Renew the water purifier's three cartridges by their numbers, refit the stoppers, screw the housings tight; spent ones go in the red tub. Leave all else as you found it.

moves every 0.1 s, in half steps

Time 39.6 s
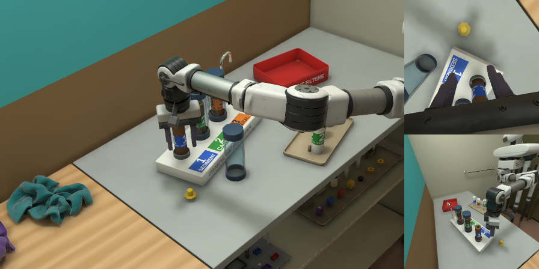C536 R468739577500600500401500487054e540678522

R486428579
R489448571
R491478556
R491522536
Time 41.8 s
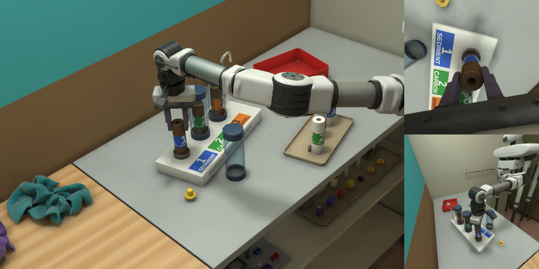C536 R465740594500600500402500519035e535680538

R499492498499612503500
R499490498501614502500
R499490498499612503500
R499490498499612503500
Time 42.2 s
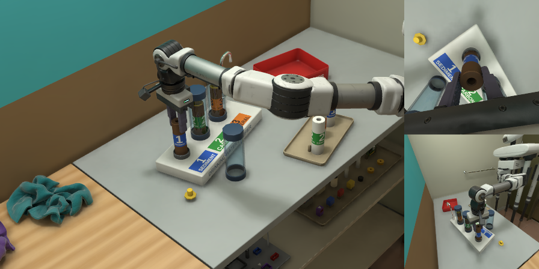C536 R465739594501600500447500585035e535681537

R497490499499614503500
R497488499499614503500
R497488499500612504500
R498490501500588504500
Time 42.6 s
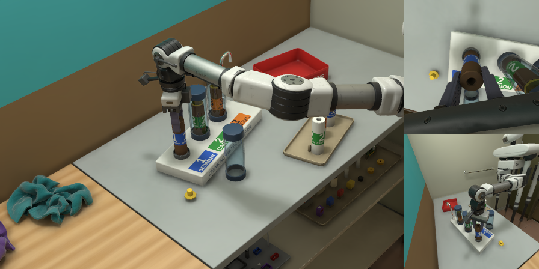C536 R465737594501600500525500597035e535682538

R498492501500546504500
hold
hold
R496492500501452502500
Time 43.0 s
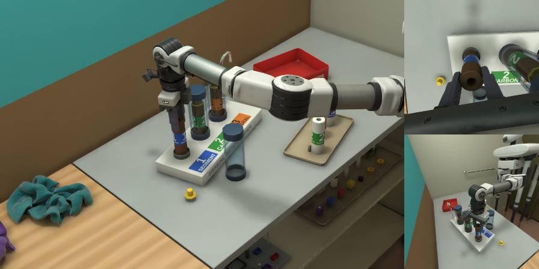C536 R465737594501600500533500594035e535682537

R496490500501408502500
R498488501501388502500
R498488501499384503500
R498488501499384503500
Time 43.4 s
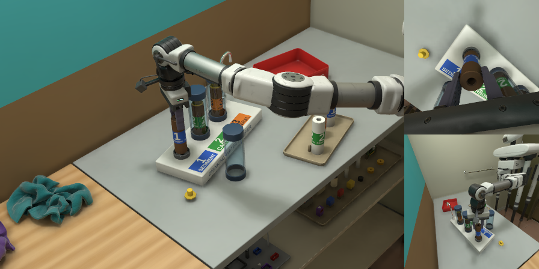C536 R465736594501600500456501590035e535681538

R498488501499384503500
R498486501501384502500
R500486500501384502500e500490500
R500488500500386500500
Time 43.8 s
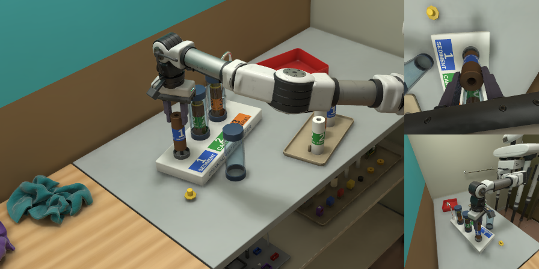C536 R465733594500600500404500527035e536678538

R500488500499394498500
R500476500499434498500
R503460501
R503434501500500500500
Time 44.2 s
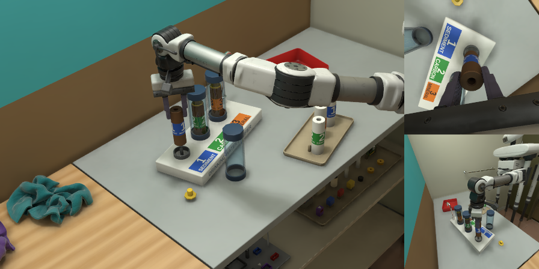C536 R465727594500600500401500488035e536675539

R500408500500506500500
R500392500500508500500
R503390501500508500500
R509392509500508500500
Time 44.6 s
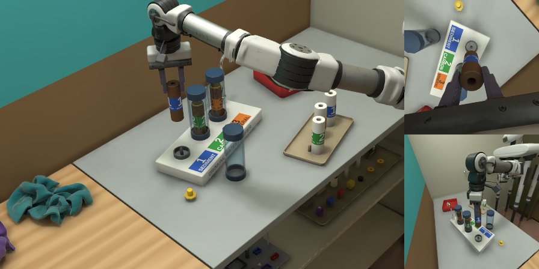C536 R465705594500600500400500494035e538666544

R516398519500510500500
R533420542500510500500
R547446561500510500500
R560476577500508500500
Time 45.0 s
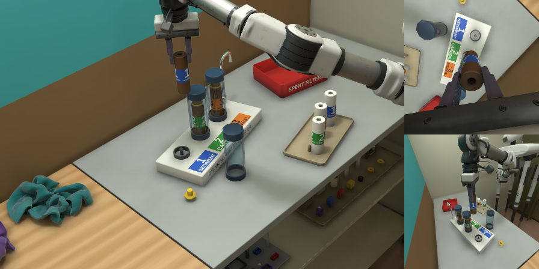C536 R473690604500600500400500501035e541658551

R566498585500508500500
R569510586500508500500
R569512586502508499500
R567514587502506499500
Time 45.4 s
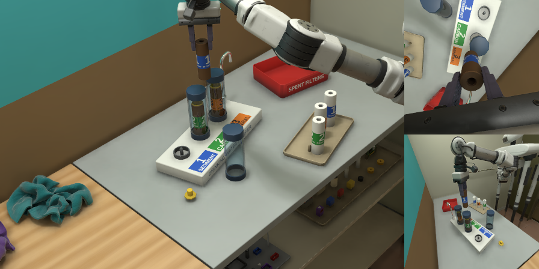C536 R488692622500600500400500506035e542656553

R568514589500506500500
R570512588500508500500
R570512588500508500500
R567512587502508499500
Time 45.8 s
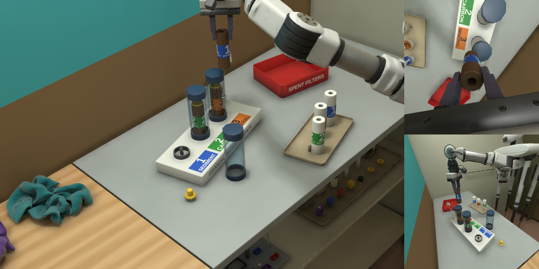C536 R502695641500600500401500511035e543656561

R567514587502508499500
R567514587500508500500
R569512586500508500500
R569512586500506500500
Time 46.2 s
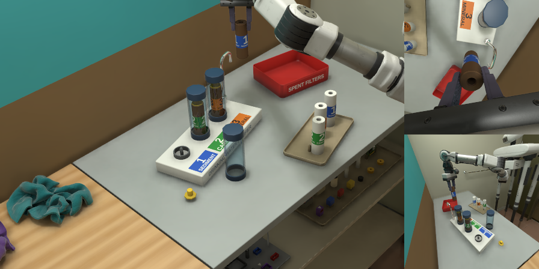C536 R517697659500600500401500517035e544656573

R569512586500506500500
R567514587500508500500
R567514587502508499500
R569514586502506499500
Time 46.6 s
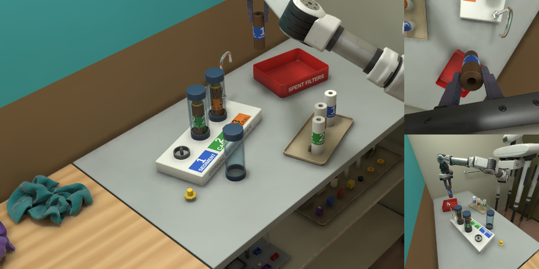C536 R532701677500600500402500522035e549658588

R569512586500506500500
R569512586500508500500
R569514586500508500500
R566522585500508500500
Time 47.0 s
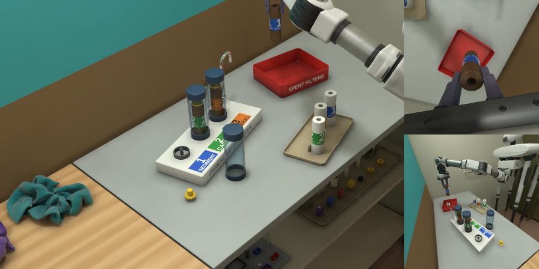C536 R546704695500600500404500527035e558661605

R562536581500508500500
R552560566502510499500
R539582550503510501500
R521598528501508502500
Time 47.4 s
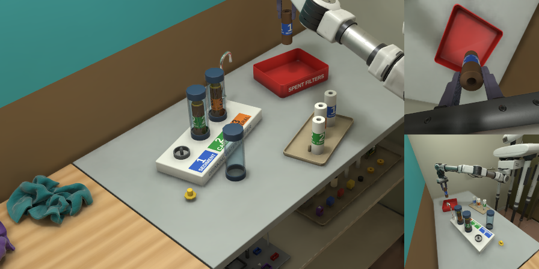C536 R557718708500600500406500534035e566669618

R509606513500508500500
R499610503500506500500
R500608500502506499500
R500590500500506500500
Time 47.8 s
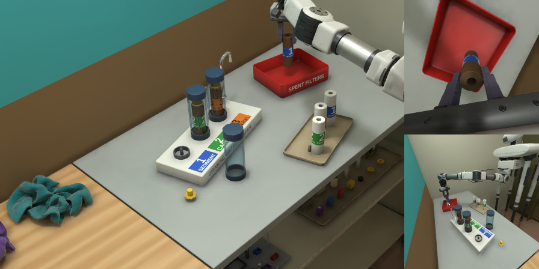C536 R557741708500600500408500539035e562679618

R500570500500506500500
R500544500
R499524498
R500508500
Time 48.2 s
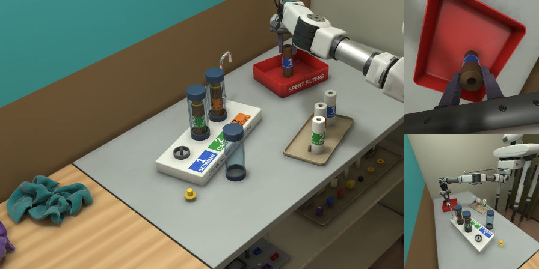C536 R557749708500600500409500540035e561684618

hold
hold
R500504500500500500519
hold
hold
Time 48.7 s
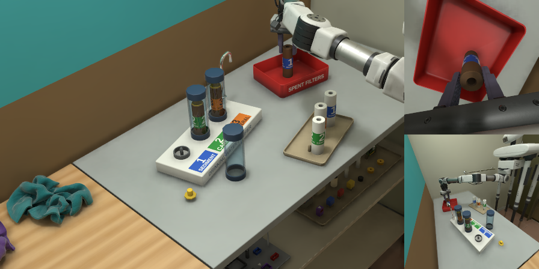C536 R557749708500600500409500540043e561684618

hold
R500498500
hold
hold
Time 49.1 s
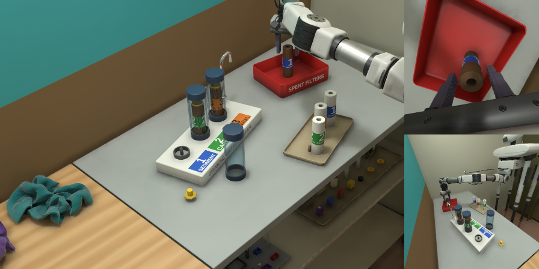C536 R557749708500600500409500540054e561684618

hold
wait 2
R500484500500502500500
R500464500500506500500
R502438495500510500500
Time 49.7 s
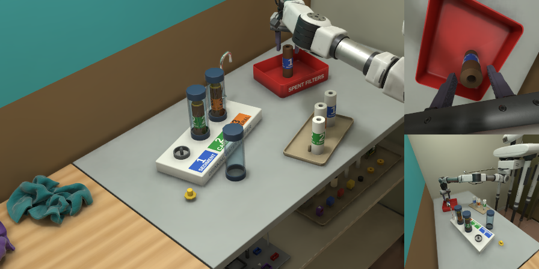C536 R557746708500600500409500542054e561682618

R504422487500512500500
R510428463500516500500e476460463
R518450439500516500500e458464440
R525476417500516500500e446470422
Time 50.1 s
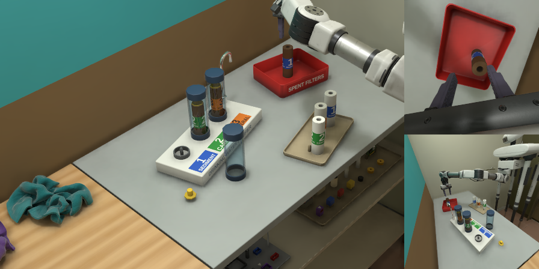C536 R559732701500600500414499551054e556674610

R531494403500516500500
R532506396499516498500
R532508396499514498500
R532508396497514499500
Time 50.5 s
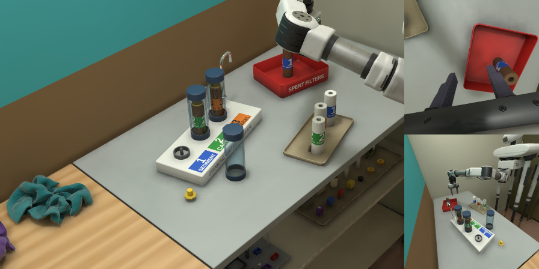C536 R565732680500600501421499561054e546669592

R534508395497516499500
R534506395499516498500
R533508393499514498500
R531508394500514500500e484496416
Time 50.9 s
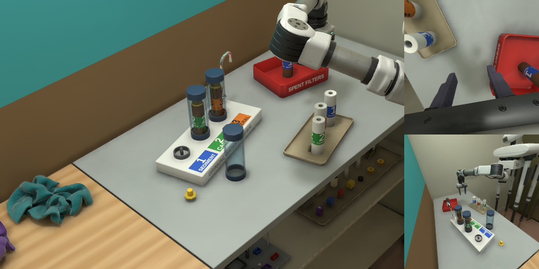C536 R571733661500600501427499568054e540665573

R532508396500516500500
R531508399499516498500
R530506406497514499500
R523504427497510499500
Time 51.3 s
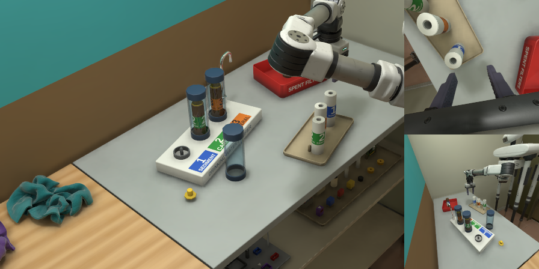C536 R578734637499600501436499577054e539664556

R516504452499506498500
R509504478
R503502492
R500500500
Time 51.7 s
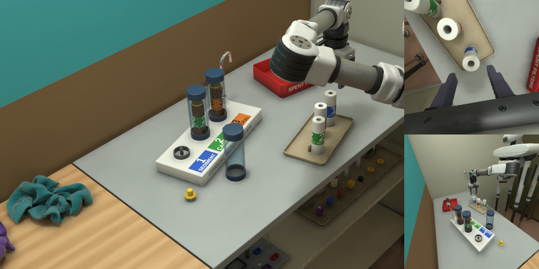C536 R580735630500600500438500578054e539664551

hold
R500502500
R497512499
R495526498
R494546496
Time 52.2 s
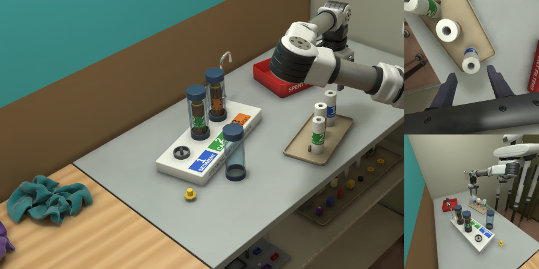C536 R580737630500600500438500578054e538665551

R495560496
R496552497
R499536498e494520505
R499518498e497512504
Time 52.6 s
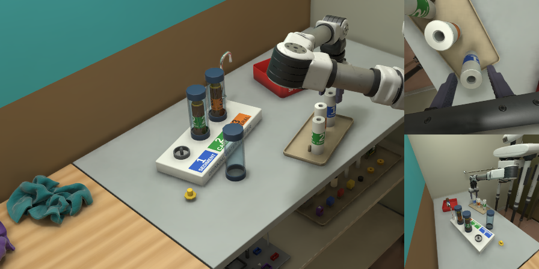C536 R579748630500600500438500578054e537670552

R500506500e499506503
Re501500502
hold
R500500500500500500460
R500500500500500500460
R500500500500500500460
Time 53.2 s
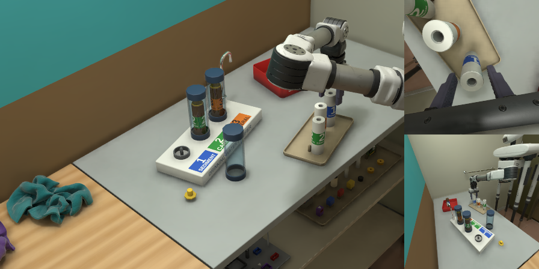C536 R579748630500600500438500578054e536670552

hold
hold
R500500500500500500460
hold
hold
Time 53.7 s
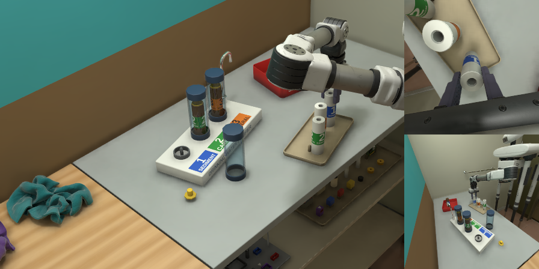C536 R579748630500600500438500578035e536670552

R500496500
R500484500500498500500
R500466500500496500500
R500444500500494500500
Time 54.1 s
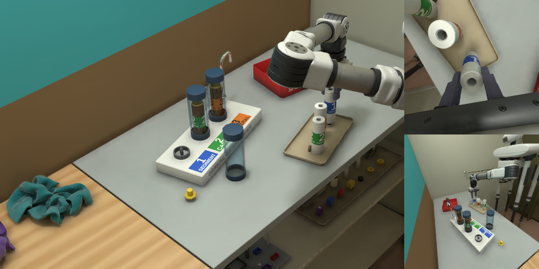C536 R579745630500600500437500578035e537669551

R499424498498490501500
R497406499500488500500e516462483
R491398496500486500500e518464477
R467404488500484500500e514476466
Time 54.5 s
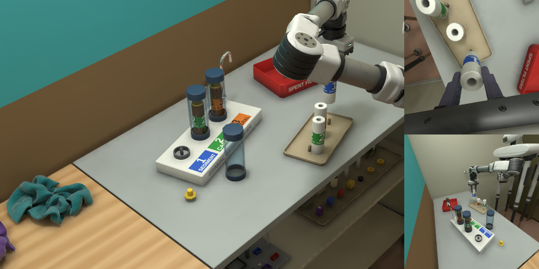C536 R577724629500600500430500571035e540661547

R443420480500484500500e501508459
R419450474500482500500e495528451
R403476469498482501500e499526446
R395494466498482501500
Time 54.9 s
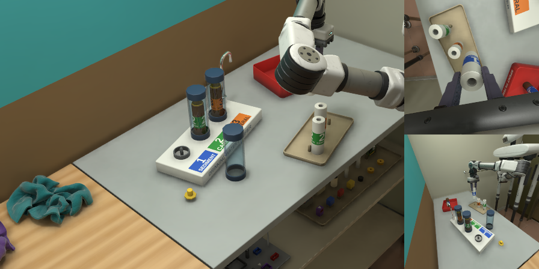C536 R560714624500600500421500561035e540664537

R394500464500484500500
R392504465500484500500
R392504465500484500500
R394502464499484503500
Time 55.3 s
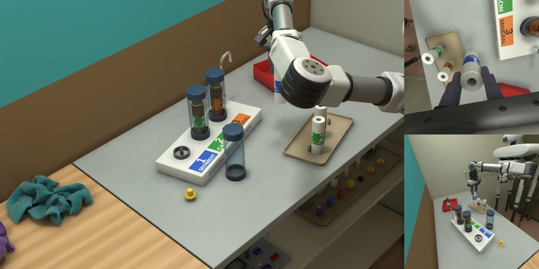C536 R537715617501600500414501552035e542667528

R394502464499486503500e509498478
R395502466501486502500
R395502466501484502500
R395502466500484500500
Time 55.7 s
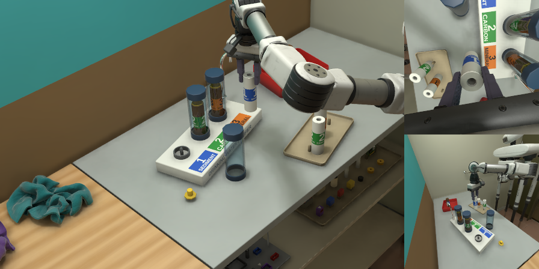C536 R515716610500600500409500542035e543668524

R395502466500484500500
R395502466500484500500
R395504466499484503500
R393502467499484503500
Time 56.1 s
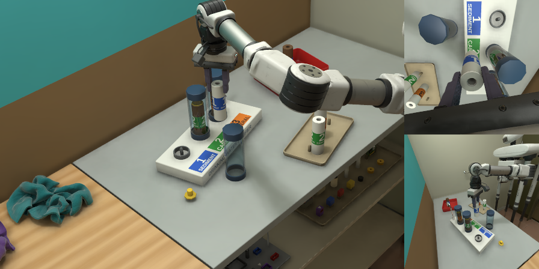C536 R492716602500600500405500531035e541670527

R394502469501484502500
R396506468501484502500
R400514468500484500500
R420536476498484501500
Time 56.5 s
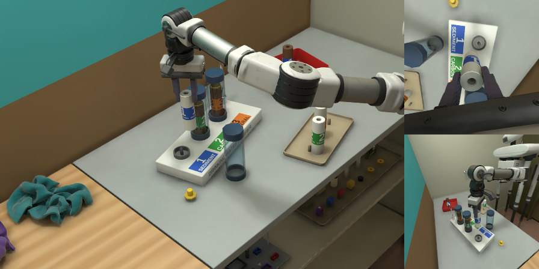C536 R471718596501600500402501519035e538673535

R443556484499484503500
R468556494499488503500
R487542497501492502500
R499522503
